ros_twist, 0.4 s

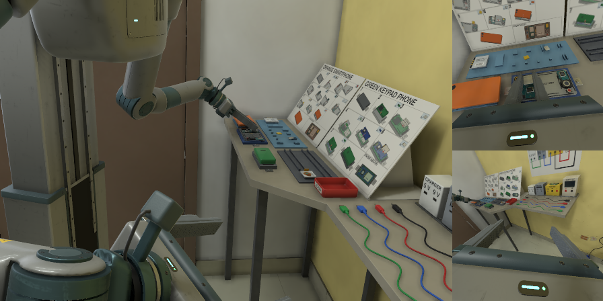R 408 -354 165, 41 85 -34, 77 -52 -36, 128. L 228 757 36, 76 29 -58, 35 -94 0, 25. Base. Camera 478 -790 470, -21 92 -33, 97 24 4

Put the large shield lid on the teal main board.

right_twist: {linear: {x: 0.000, y: 0.000, z: 0.000}, angular: {x: 0.00, y: 0.00, z: 0.00}}
right_gripper: {position: 0.128}
left_twist: {linear: {x: 0.000, y: -0.001, z: 0.000}, angular: {x: 0.00, y: 0.02, z: 0.00}}
left_gripper: {position: 0.040}
cmd_vel: {linear: {x: 0.000, y: 0.000}, angular: {z: 0.000}}
